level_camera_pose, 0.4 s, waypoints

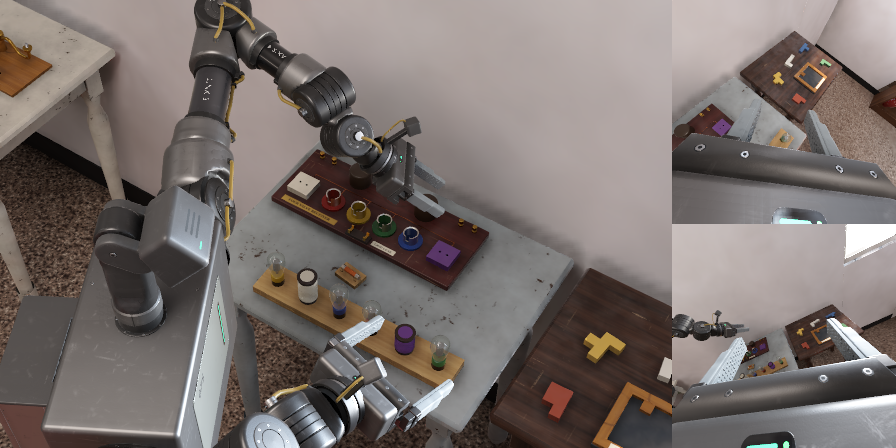R 74 1077 697, 66 32 68, 69 12 -72, 110. L 159 1352 1214, 76 64 -9, -9 -3 -100, 59. Base. Camera 1798, -1 76 65, 100 1 0
R518769424566532568569512428110 L540838553576564491491497400059 B500500500

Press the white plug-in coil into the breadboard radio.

L527867569563577511536483408059
